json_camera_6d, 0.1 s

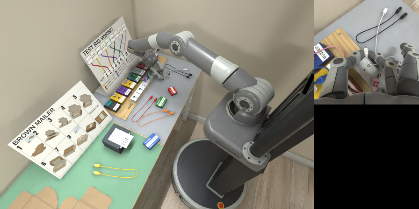R 22 -283 1355, 60 29 75, 32 77 -55, 7, tips 0 -17 176, 30 100 174, 0 12 178, -30 100 174. Base. Camera 1777, 0 -58 -82
{"arm": {"position": [0.022, -0.283, 1.355], "rotation": [0.735, -0.570, -0.367, 0.322, 0.770, -0.551], "gripper": 0.007, "thumb": [0.000, -0.017, 0.176], "index": [0.030, 0.100, 0.174], "middle": [0.000, 0.012, 0.178], "ring": [-0.030, 0.100, 0.174]}, "base": [0.000, 0.000, 0.000]}

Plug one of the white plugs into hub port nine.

{"arm": {"position": [0.023, -0.282, 1.356], "rotation": [0.729, -0.572, -0.376, 0.323, 0.772, -0.548], "gripper": 0.000, "thumb": [0.000, -0.014, 0.174], "index": [0.030, 0.100, 0.174], "middle": [0.000, 0.005, 0.175], "ring": [-0.030, 0.100, 0.174]}, "base": [0.000, 0.000, 0.000]}
